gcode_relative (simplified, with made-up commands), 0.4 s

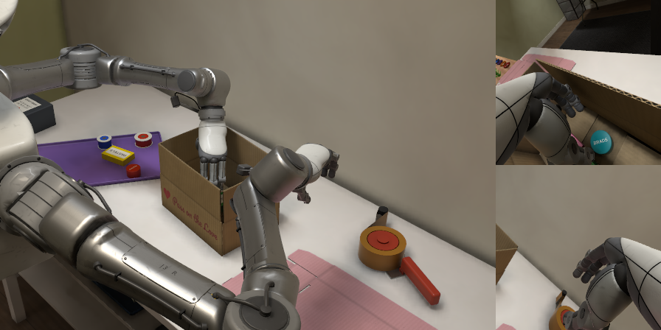R 608 -294 272, 40 15 -91, 85 31 42, 54, tips 13 16 134, 25 85 135, 6 86 135, -12 87 131. L 565 26 130, -3 11 -99, 48 87 9, 57, tips 13 -14 134, 25 -87 136, 7 -87 135, -11 -88 131. Base. Camera -207 -1058 1046, 54 64 -55, 77 -64 1

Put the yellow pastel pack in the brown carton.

T1 G91 G1 X0.2 Y-0.7 Z-0.3 A0.0 B0.0 C0.0 S53.9
T2 G91 G1 X-1.5 Y28.6 Z89.4 A0.0 B-0.7 C7.5 S67.9
T2 M100 (thumb) -0.5 1.7 0.0
T2 M100 (index) 0.0 -2.3 0.0
T2 M100 (middle) 0.0 -2.3 0.0
T2 M100 (ring) 0.0 -2.3 0.0
